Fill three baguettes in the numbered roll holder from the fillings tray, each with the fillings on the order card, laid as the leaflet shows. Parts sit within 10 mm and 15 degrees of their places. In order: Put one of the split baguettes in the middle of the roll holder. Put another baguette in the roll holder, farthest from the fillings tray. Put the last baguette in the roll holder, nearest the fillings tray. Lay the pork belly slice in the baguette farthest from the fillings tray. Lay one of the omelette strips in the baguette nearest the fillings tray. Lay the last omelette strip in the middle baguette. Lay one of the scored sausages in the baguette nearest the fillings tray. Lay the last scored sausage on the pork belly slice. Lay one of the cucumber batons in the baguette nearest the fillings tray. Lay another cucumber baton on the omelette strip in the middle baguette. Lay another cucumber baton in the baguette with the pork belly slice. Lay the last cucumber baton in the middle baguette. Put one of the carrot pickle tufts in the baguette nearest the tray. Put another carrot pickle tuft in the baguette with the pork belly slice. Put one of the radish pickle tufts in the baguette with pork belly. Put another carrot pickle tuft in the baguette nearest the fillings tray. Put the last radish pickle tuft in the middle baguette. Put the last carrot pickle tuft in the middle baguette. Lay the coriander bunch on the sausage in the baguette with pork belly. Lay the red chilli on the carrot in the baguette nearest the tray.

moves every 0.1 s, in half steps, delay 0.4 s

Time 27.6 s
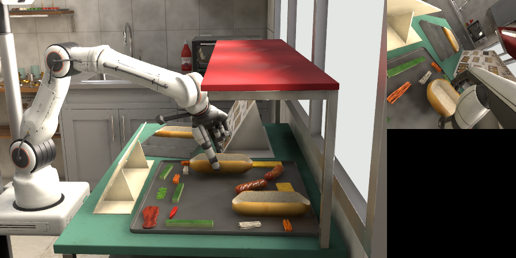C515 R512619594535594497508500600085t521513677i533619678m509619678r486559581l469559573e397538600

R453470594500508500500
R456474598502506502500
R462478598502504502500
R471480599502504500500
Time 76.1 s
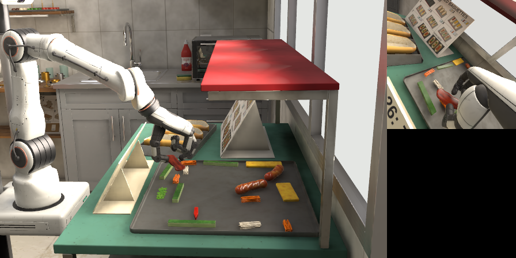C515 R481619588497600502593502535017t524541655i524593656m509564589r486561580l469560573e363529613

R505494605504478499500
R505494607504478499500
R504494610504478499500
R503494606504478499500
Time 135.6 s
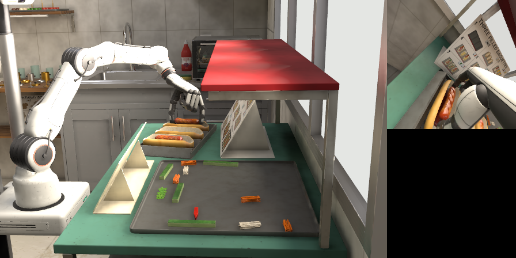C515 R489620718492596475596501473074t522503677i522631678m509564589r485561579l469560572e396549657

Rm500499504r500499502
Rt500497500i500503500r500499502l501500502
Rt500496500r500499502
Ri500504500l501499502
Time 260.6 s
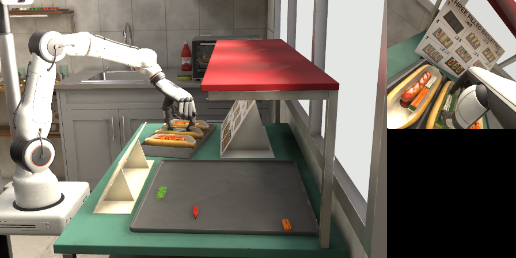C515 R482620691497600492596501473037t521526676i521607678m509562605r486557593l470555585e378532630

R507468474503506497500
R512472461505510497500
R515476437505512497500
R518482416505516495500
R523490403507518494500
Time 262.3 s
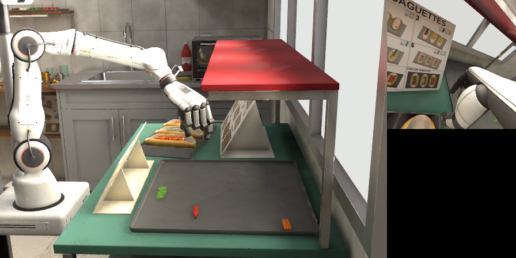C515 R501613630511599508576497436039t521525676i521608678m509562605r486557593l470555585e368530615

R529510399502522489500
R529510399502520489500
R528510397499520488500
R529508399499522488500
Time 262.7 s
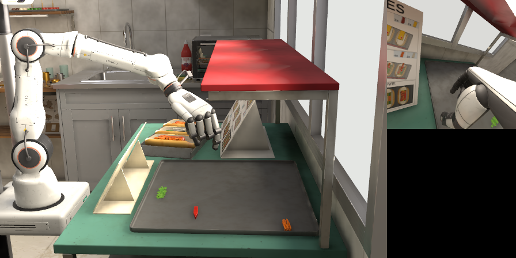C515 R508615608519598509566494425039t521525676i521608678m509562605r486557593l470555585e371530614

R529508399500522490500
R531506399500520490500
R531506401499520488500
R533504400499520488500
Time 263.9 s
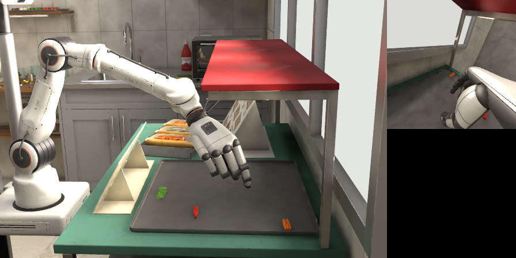C515 R530619541540592500525489404039t521525676i521608678m509562605r486557593l470555585e399539601

R543508417506520499500
R541508425506518499500
R535508437506516499500
R527506455504512499500
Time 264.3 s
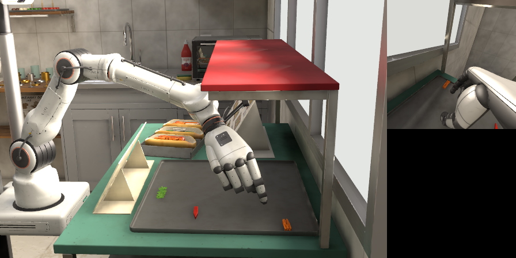C515 R540621520541591498509493401039t521525676i521608678m509562605r486557593l470555585e414550591

R516504470502506500500
R507500486
R502498498500502498500
hold
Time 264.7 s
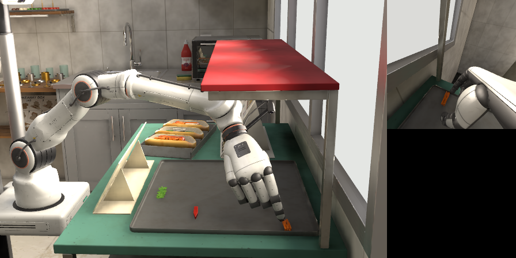C515 R548623505540591498498499400039t521525676i521608678m509562605r486557593l470555585e424562584

hold
hold
R498498500
hold
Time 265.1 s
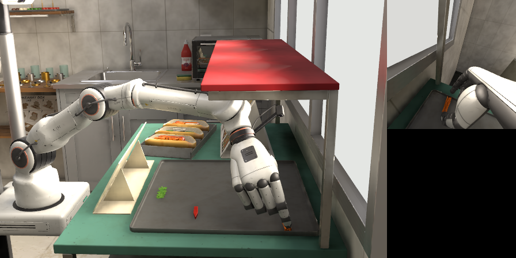C515 R550624501540592498495501400039t521525676i521608678m509562605r486557593l470555585e428569581

R498496502
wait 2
R498498500
hold
R498504500
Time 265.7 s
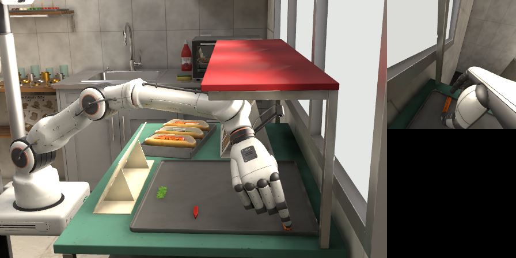C515 R550624501541591498494500400039t521525676i521608678m509562605r486557593l470555585e428569581

R500510502
R502516502
R505516503498498500500
R502510502
hold
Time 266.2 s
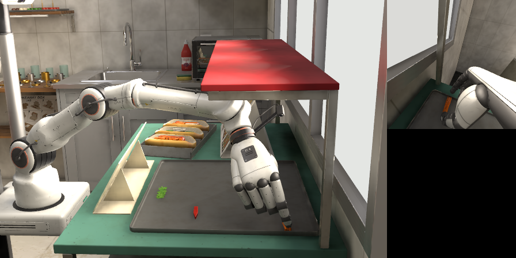C515 R550625501541591498494500400039t521525676i521608678m509562605r486557593l470555585e428569581

hold
hold
R497498507
R497498515
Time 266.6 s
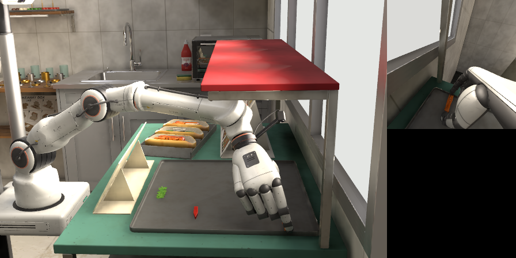C515 R551628502540592498495500400039t521525676i521608678m509562605r486557593l470555585e429570581

R498498519502502500500
R500498516
R500500516i500498500
R498500521i500496500
R498500521i500493500
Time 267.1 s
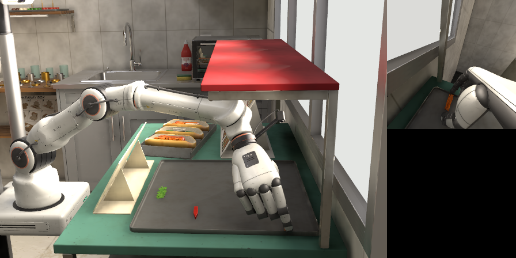C515 R551628503540591498495500400039t521525676i521609678m509562605r486557593l470555585e428569583

R500502516i500492500
R500502510i500493500
Ri500493499
Ri500491499
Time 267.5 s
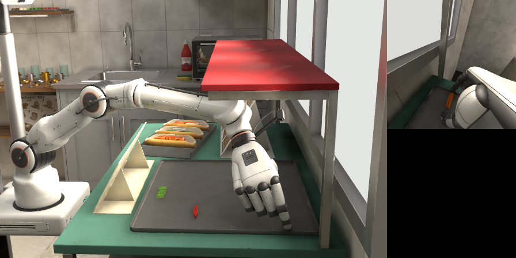C515 R551628506541591498494500400041t521525676i521613678m509562605r486557593l470555585e428567584

hold
Ri500491499
hold
R497500503502498500500
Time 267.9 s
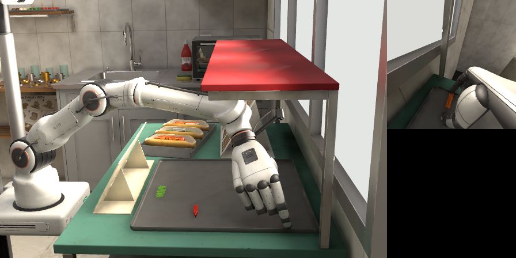C515 R551628508541591498494500400040t521525676i521611678m509562605r486557593l470555585e428567584

R496494501502496500500i500493500
R498486500502496500500
R509484512
R520486524500498500500
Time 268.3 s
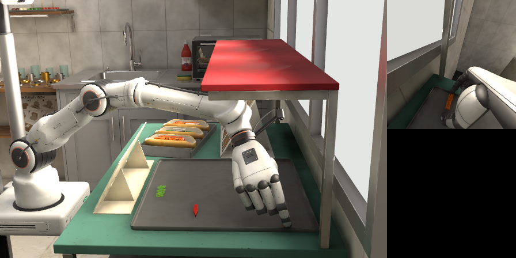C515 R551628508541591498494500400039t521525676i521608678m509562605r486557593l470555585e428567585

R526498527i500503500
R521506522i500505500
R514516515i500505500
R504516507
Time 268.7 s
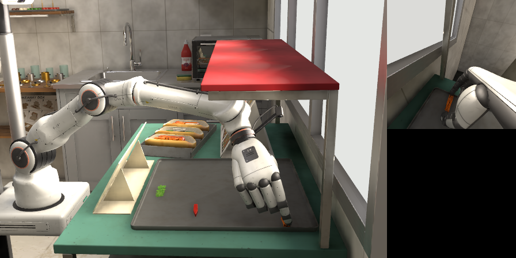C515 R553626510541591500497501400036t521525676i521602678m509562605r486557593l470555585e429568585

R497514503
R493504504
R489500507
R484500510
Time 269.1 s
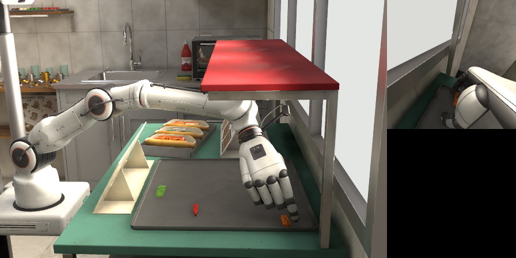C515 R557628513540591499497501400038t521525676i521607678m509562605r486557593l470555585e431571586

R481500515
R477500517
R475500518
R475500518
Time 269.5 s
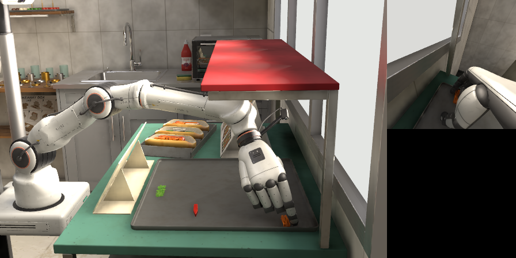C515 R556629514541591499497501400039t522525676i521608678m509562605r486557593l470555585e429567587

R478500519t499499501
R477500517
R479500515t498499500
R482500512
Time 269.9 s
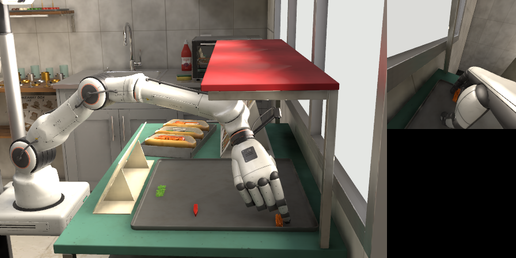C515 R551629518541591499497500400039t522525676i521608678m509562605r486557593l470555585e424560589

R488500511
R491498506t497498500
R496488501
R499476496
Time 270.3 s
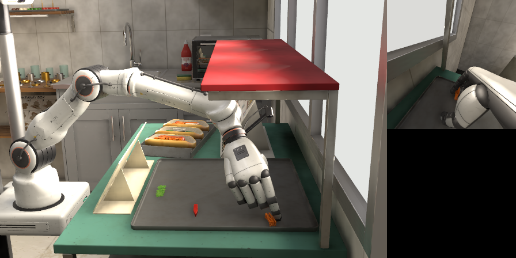C515 R547629521541591499497501400038t523525677i521608678m509562605r486557593l470555585e421557591

R489474480t501500500
R478480464t501501500
R475490461
R480494467t501501500
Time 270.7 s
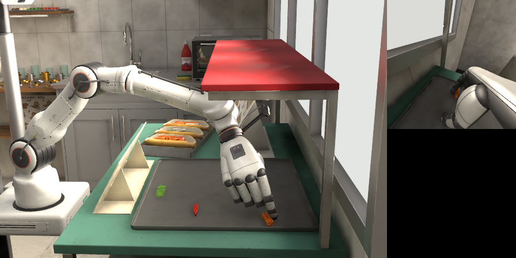C515 R545628522541591500497501400040t520524677i521608678m509562605r486557593l470555585e420555592

R488498482
hold
hold
hold
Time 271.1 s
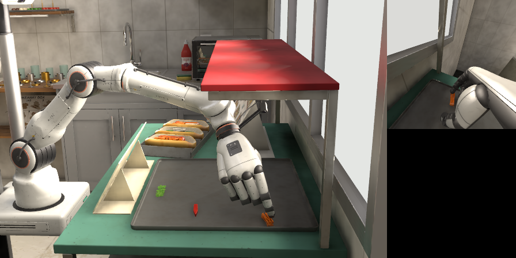C515 R542625515541591500497501400039t521524677i521608678m509562605r486557593l470555585e417554589

R485498505500492500500
R470498511498484500500
R463500510498478498500
R469506509500476500500
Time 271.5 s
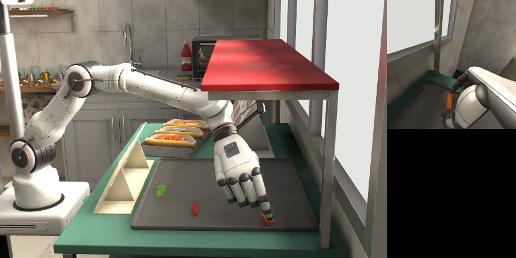C515 R541625514541591500497501400039t521525677i521608678m509562605r486557593l470555585e417554589

R478512503502480500500
R490516500502484500500
R496512501500488500500
R498504500500490500500
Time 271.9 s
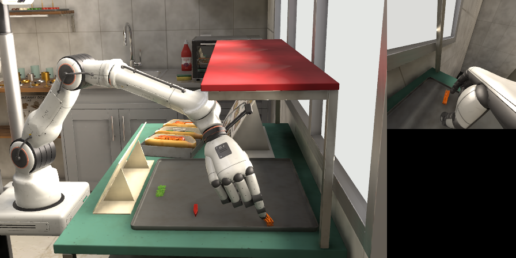C515 R534626516540591505513499401039t521525677i521608678m509562605r486557593l470555585e409547590

R503498503500490500500
R510498506500490500500
R512498510500490500500
R512498510500490500500
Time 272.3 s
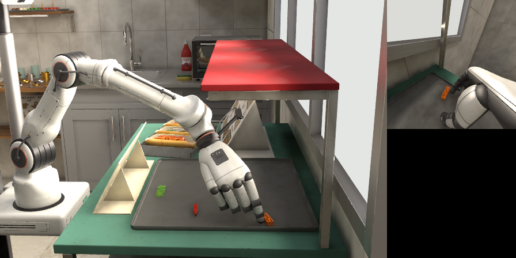C515 R533629516540591509523500403039t521525677i521608678m509562605r486557593l470555585e408546589

R512496508500490498500
R510496508502490498500
R508498507502492500500
R505496505500494500500
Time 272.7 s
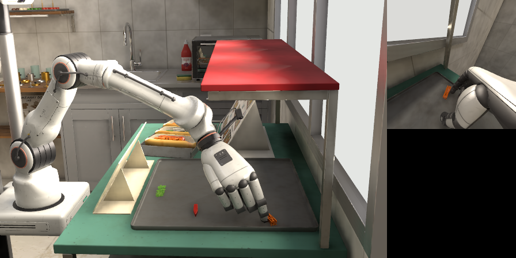C515 R536629518538592512530500405039t521525677i521608678m509562605r486557593l470555585e409547588

R500486500500490500500
R496474493500484498500
R509476477500480498500
R528486467500478500500
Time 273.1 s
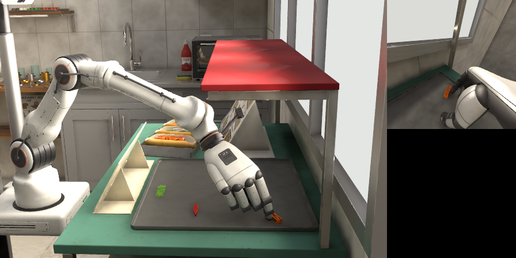C515 R538629519538591515536500407039t521525677i521608678m509562605r486557593l470555585e409548587

R531494466502480500500
R525496472502486498500
R513496485500492498500
R502498498500498498500
